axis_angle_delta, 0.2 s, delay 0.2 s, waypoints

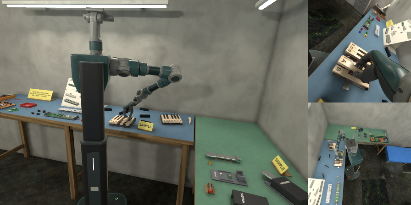R 267 -194 67, -8 2 -100, 36 93 -1, 8, tips 16 34 124, 24 57 126, 7 57 125, -10 43 56, -22 42 51. Base. Camera -1089 -217 590, 95 -13 -28, -12 -99 5

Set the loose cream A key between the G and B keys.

position: 0.0 0.0 -0.4; rotation: -0.11 -0.19 0.98 0.9; gripper: 0.0; thumb: 0.1 1.2 -0.3; index: -0.2 -0.6 -0.2; middle: -0.1 -0.6 -0.3; ring: 0.0 0.0 0.0; little: 0.1 -0.2 0.1
base: 0.0 0.0 0.0
